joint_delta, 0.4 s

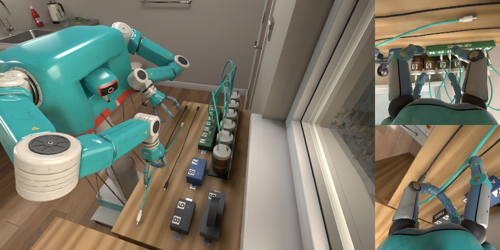R joints 80 47 -96 116 77 -67 92, 362 -154 77, -1 0 -100, 100 -8 -1, 1, tips 0 -6 113, 75 0 122, 0 8 113, -75 0 122. L joints 53 29 -76 138 19 -116 49, 336 96 140, 63 0 -78, -50 77 -40, 72, tips 0 43 123, 43 0 123, 0 -43 123, -43 0 123. Torso joints 472. Base. Camera 628 -539 672, -24 72 -66, 96 29 -4

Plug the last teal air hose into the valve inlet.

R571548562546605441486499t500510492i500500500m500485489r500500500 L500500500500500500500501t500500500i500500500m500500500r500500500 B500500500
